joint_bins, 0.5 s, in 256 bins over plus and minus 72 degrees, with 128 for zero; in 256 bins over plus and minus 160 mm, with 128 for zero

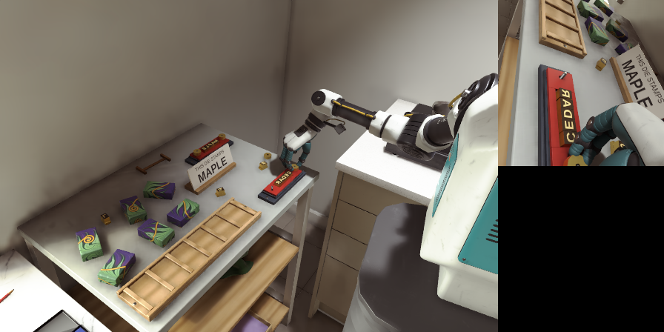R joints 16 47 70 78 -76 -66, 437 -486 903, 0 0 -100, 67 74 0, 16, tips 12 32 123, 23 64 124, 6 63 124, -10 40 61, -21 40 55. Torso joints 462. Base. Camera 144 562 1654, 33 -75 -58, -90 -43 4

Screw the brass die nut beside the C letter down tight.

103 131 157 97 162 203 3 129 129 128 128 128 128 128 128 128 128 129 125 127 128 126 128 128 128 128
